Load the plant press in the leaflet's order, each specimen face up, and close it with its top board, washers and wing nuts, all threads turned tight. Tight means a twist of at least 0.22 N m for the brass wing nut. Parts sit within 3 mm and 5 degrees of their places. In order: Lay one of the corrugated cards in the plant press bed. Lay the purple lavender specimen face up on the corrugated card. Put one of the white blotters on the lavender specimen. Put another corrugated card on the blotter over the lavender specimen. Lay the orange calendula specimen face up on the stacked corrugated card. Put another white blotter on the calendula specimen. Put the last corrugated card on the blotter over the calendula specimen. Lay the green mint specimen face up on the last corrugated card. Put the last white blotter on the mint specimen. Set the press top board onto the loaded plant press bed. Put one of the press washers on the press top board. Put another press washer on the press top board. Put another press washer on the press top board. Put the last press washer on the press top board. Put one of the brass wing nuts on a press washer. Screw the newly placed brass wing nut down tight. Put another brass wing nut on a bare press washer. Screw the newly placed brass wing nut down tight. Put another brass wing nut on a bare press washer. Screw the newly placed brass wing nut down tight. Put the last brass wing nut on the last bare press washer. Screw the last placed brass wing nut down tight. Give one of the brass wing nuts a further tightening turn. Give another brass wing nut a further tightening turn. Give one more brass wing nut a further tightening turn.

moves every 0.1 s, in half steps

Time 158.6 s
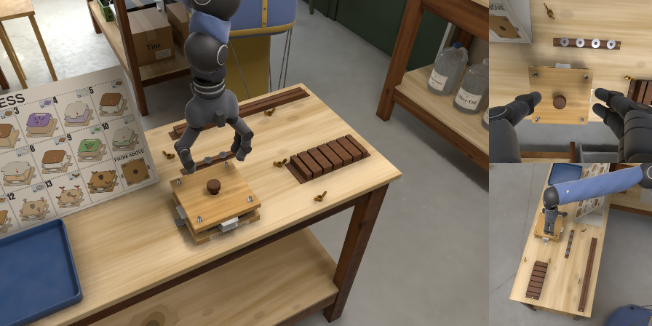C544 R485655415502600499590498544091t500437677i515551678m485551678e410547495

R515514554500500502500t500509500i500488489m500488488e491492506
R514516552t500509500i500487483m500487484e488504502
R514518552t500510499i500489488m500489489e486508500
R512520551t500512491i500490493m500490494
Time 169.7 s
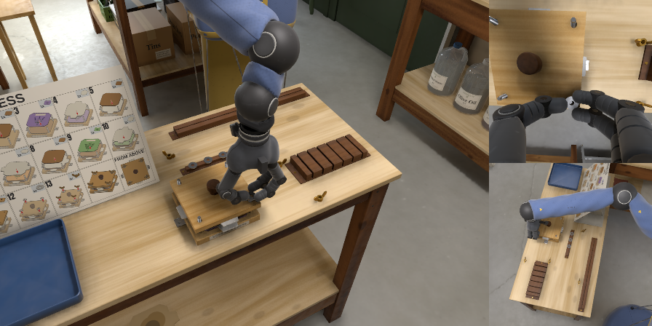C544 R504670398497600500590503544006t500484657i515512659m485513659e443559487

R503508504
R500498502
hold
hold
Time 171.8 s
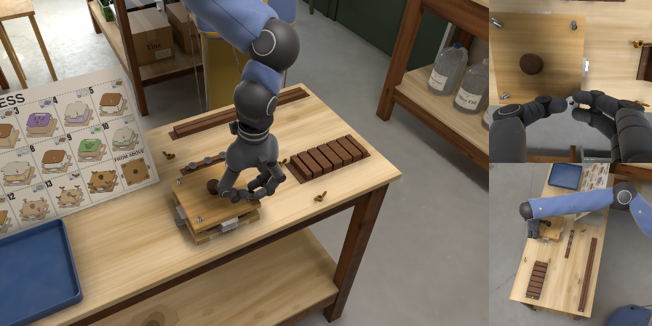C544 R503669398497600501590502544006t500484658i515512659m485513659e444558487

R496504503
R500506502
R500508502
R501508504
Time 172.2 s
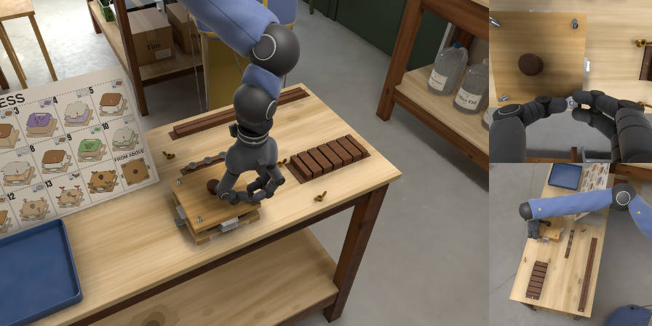C544 R503671398497600502590502543006t500484658i515512659m485513659e445560486

R501510504
R501506504
R501504504
hold
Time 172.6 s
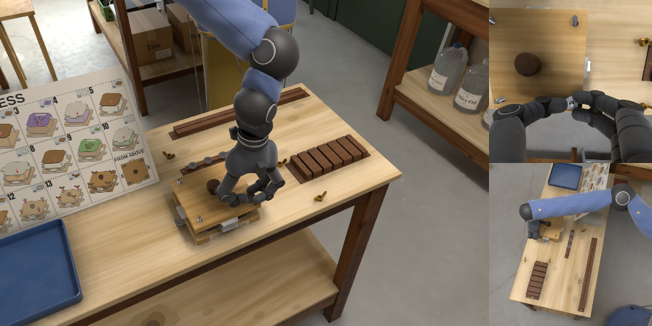C544 R503673398497600502590502543006t500484658i515512659m485513659e444561486

hold
hold
Rt500500499i500500499m500499500
Rt500496500i500505500m500504500
Rt500493501i500510501m500509501
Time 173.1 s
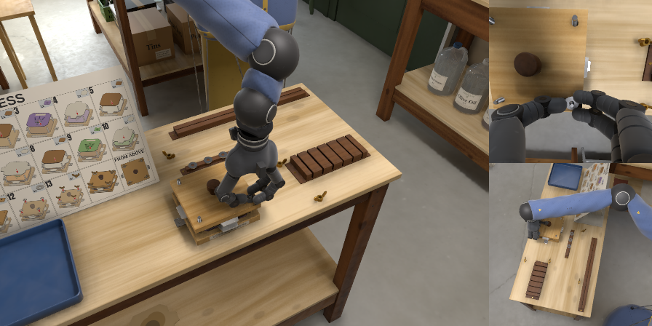C544 R503673398497600502590502543010t500482657i515515659m485515659e444561486

Rt500492501i500510501m500510501
Ri500507501
hold
hold
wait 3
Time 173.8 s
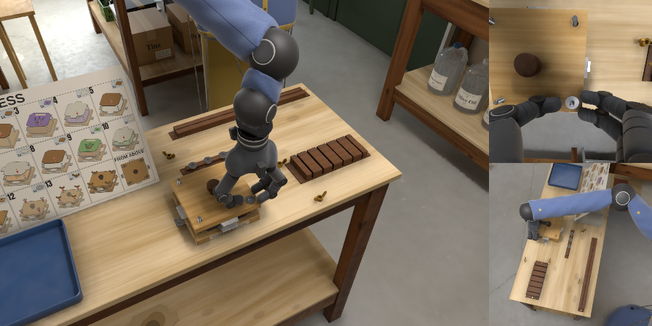C544 R503673398497600502590502543026t500475658i515523660m485523660e444561486

R503492504
R501484504
R499470508
R495456519
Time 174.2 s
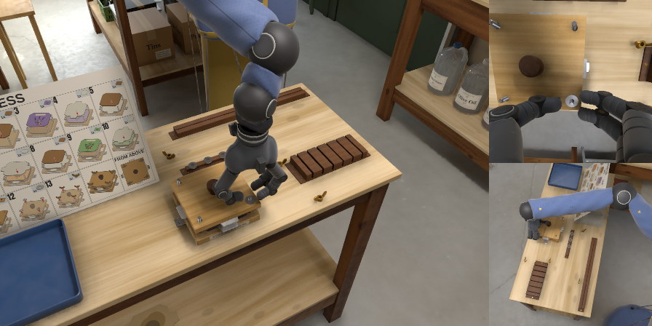C544 R503669399497600502590502543026t500475658i515523660m485523660e444559486

R490448536500500498500
R481452560
R471468584e416466518
R465486599500498498500e404472519
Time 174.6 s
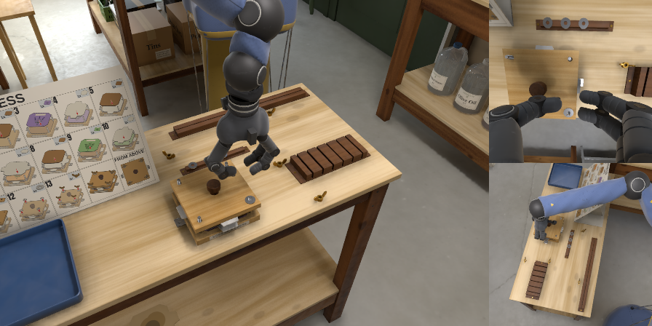C544 R498661412498600501590502543026t500475658i515523660m485523660e430551490

R464504605
R464520607
R468532602
R467542600e423520512
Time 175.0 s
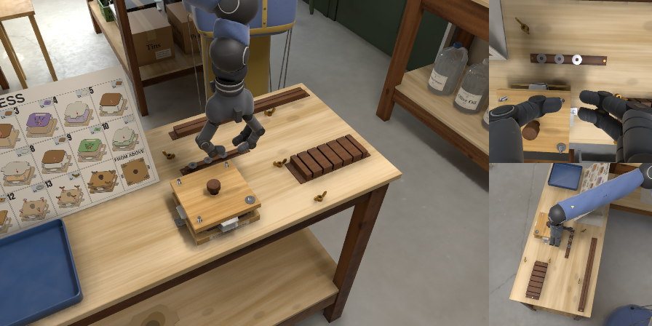C544 R491666433498600500590502544026t500475658i515523660m485523660e409549495

R470550592502500498500e431522511
R476552577
R481550558
R489538534
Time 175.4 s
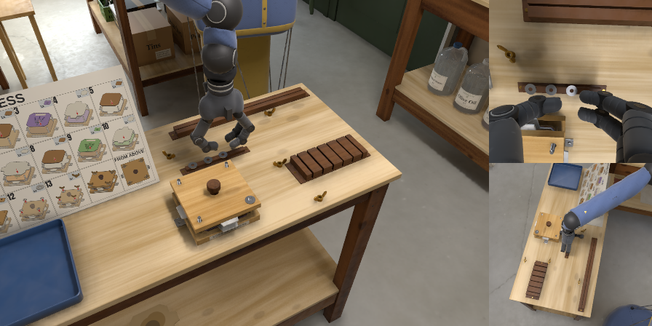C544 R486677447499600500590501544026t500475658i515523660m485523660e397554497

R497522519
R499508508
hold
hold
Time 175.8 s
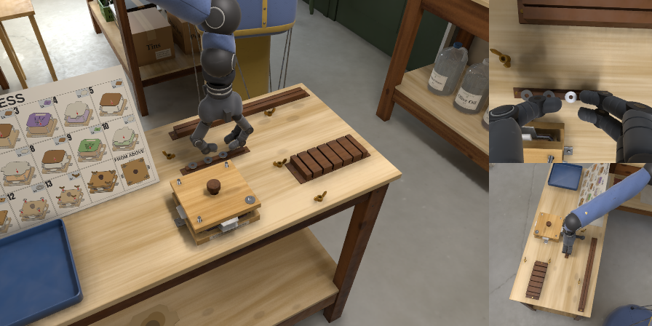C544 R486679448499600500590500544026t500475658i515523660m485523660e396556497

hold
hold
R502506502500500498500
R502516502
R502522502
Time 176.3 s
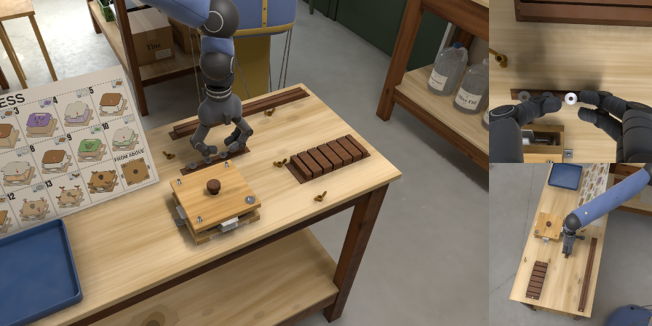C544 R486682448500600501590500544026t500475658i515523660m485523660e395557496

R502520502
R503516504
R503510504
hold
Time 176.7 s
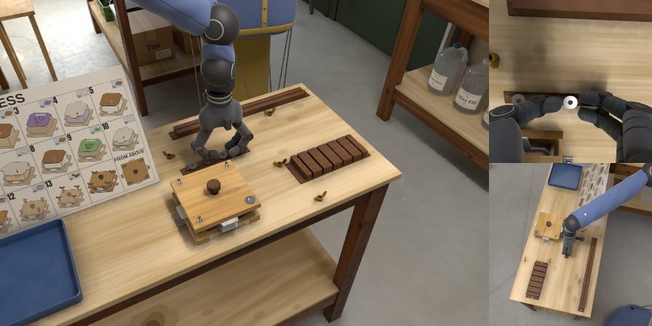C544 R486685448500600501590500544026t500475658i515523660m485523660e396560495

hold
R500496502
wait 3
Rt500507500i500495500m500495500
hold
Ri500495500m500495500
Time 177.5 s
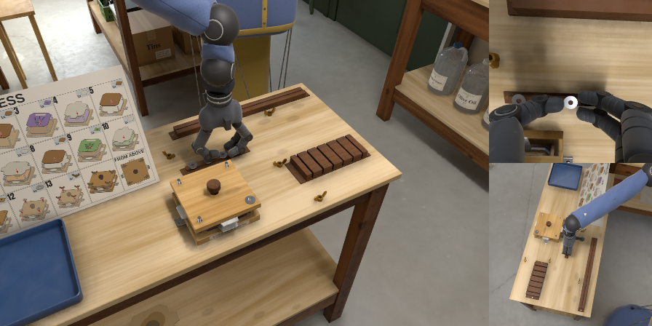C544 R486685448500600500590500544017t500480658i515520660m485520660e395560495

Rt500503500i500495500m500495500
Ri500495500m500495500
Rt500503500i500495500m500495500
Rt500499499i500499499m500499499
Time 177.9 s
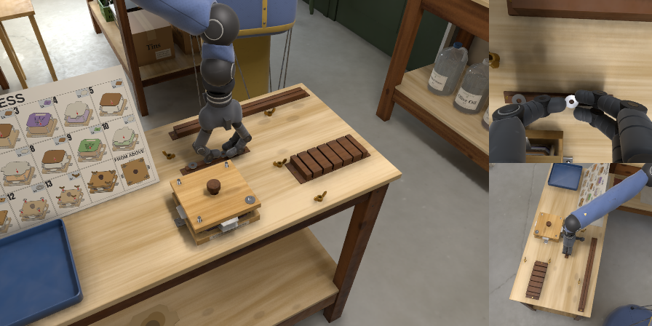C544 R486685448500600500590500544011t500482659i515516661m485516661e395560495

Rt500501498i500498498m500499498
Rt500502498m500499498
Rt500503498i500498499m500498499
Rt500503499
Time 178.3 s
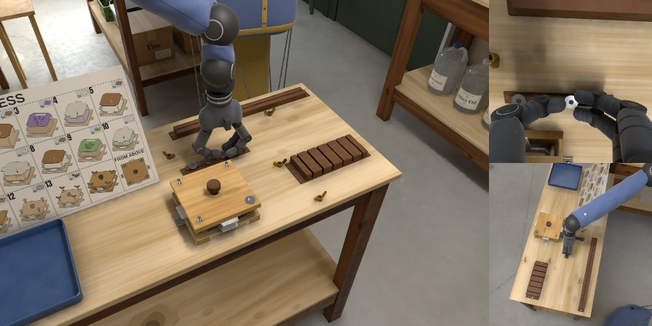C544 R486685448500600500590500544011t500481658i515515660m485516660e395560495

hold
hold
hold
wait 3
R502494502
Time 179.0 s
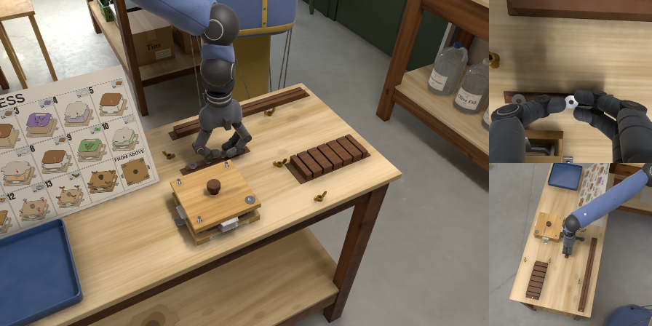C544 R486685448500600500590500544011t500482658i515515660m485516660e395560495

R502486502
R502476500e503486504
R503460493
R505440481
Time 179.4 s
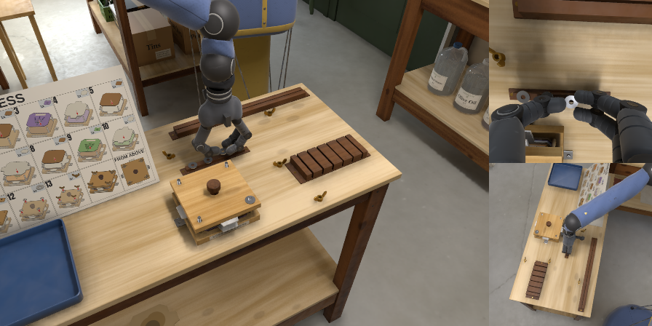C544 R486681447500600500590500544011t500482658i515515660m485516660e396556496

R508426460
R513424439
R515436427e548474494
R516458424e555484489
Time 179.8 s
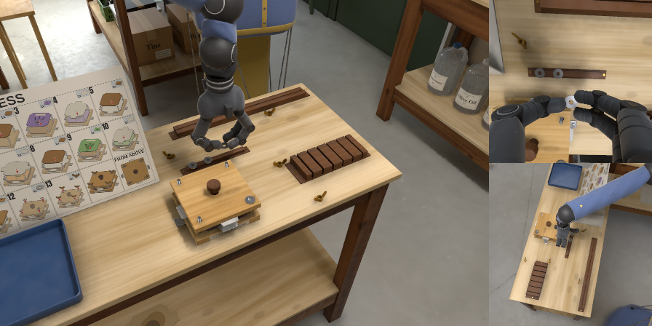C544 R488667436501600501590499544011t500482658i515515660m485516660e402550497

R512486437
R509508458
R504516477
R503512493
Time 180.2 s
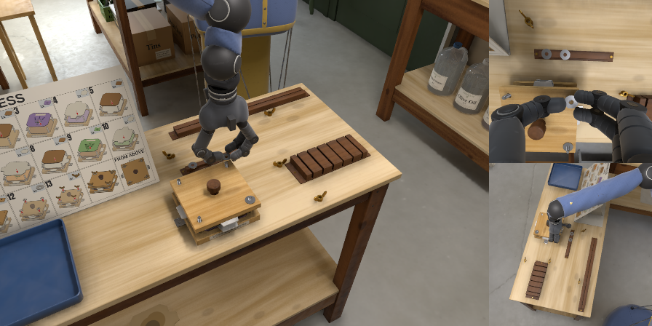C544 R489667426500600501590499544011t500482658i515515660m485516660e409551494

R500506502
hold
hold
hold
hold
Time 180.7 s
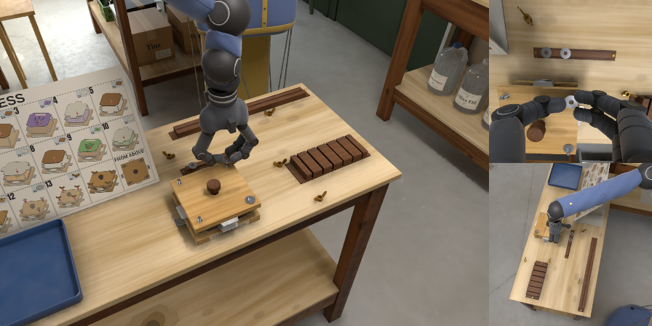C544 R489668425500600500590500544011t500482658i515515660m485516660e408552494

hold
R502498502t500505497i500497499m500496499
R502500500t500506497i500496499
R502502500m500495498
R500506500t500506497i500495498
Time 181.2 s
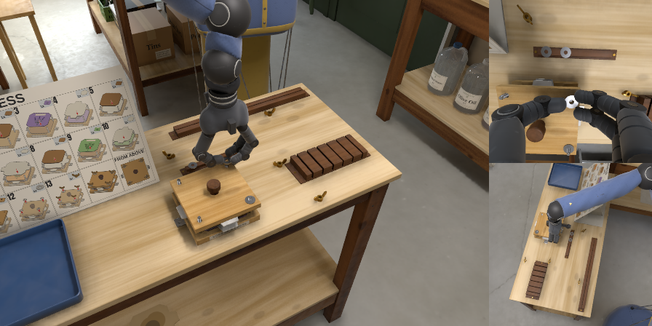C544 R489669425500600500590500544011t500482658i515515661m485516661e409552494

R500506502
R500508502
R503506504
R503506504
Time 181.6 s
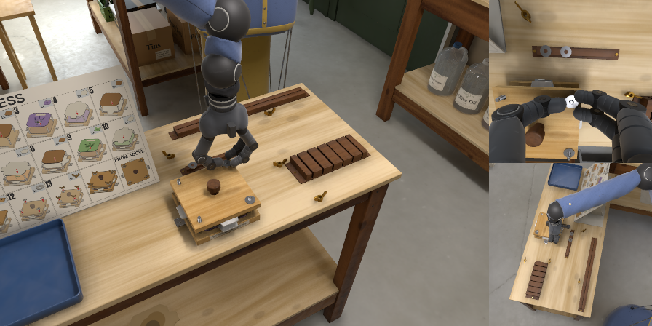C544 R489671425500600501590500544011t500482658i515515661m485516660e409553493

R502506502
R502506502
hold
hold
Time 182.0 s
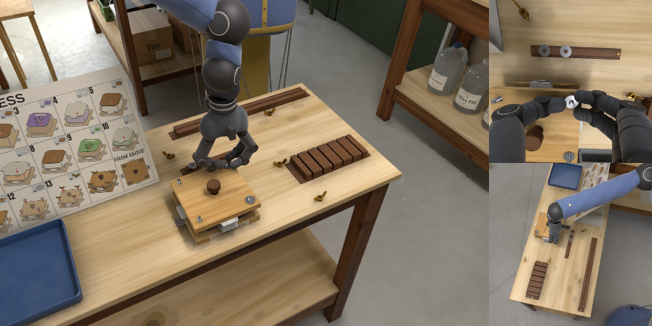C544 R489672425500600501590500544011t500482658i515515661m485516660e409554493

hold
Rt500503499i500498499m500497499
Rt500500499i500499500m500499500
Rt500498500i500502500m500502500
Rt500497500i500503500m500504500
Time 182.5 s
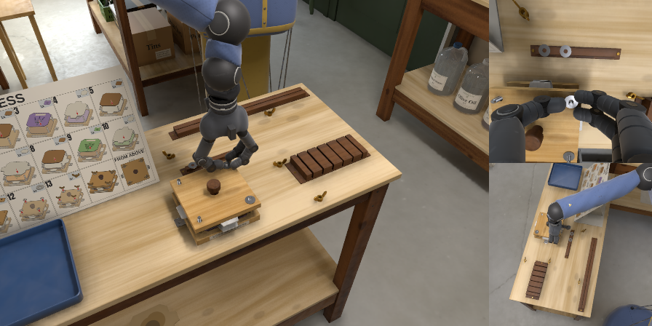C544 R489672425500600500590500544011t500481658i515515661m485516661e409554493

Rt500496500i500506500m500505500
Rt500495500i500508500m500507500
Rt500496500
hold
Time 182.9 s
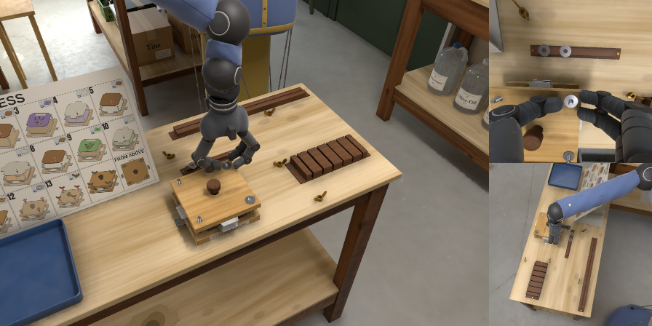C544 R489672425500600500590500544024t500476658i515523661m485523661e409554493

hold
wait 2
Ri500500499
R500492502
R501486504
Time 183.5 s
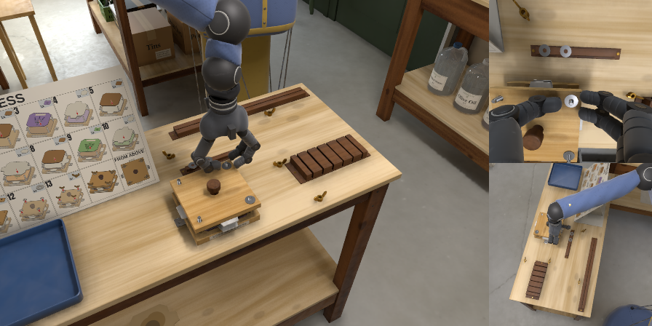C544 R489672425500600500590500544026t500475658i515524660m485524661e409554493

R499472506
R496458511e495480509
R485454523e482474515
R474464541
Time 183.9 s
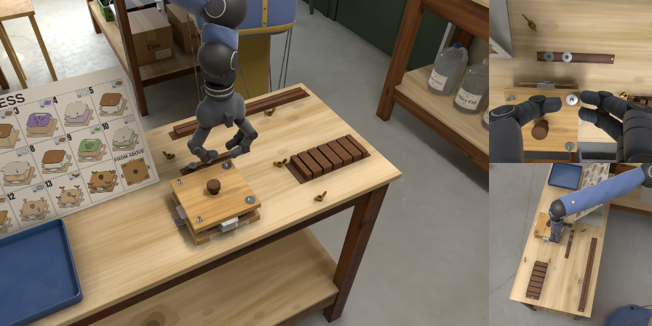C544 R487665428500600500590500544026t500475658i515524660m485524661e406550495

R462488555
R455522562
R459550557
R467564548e458534503
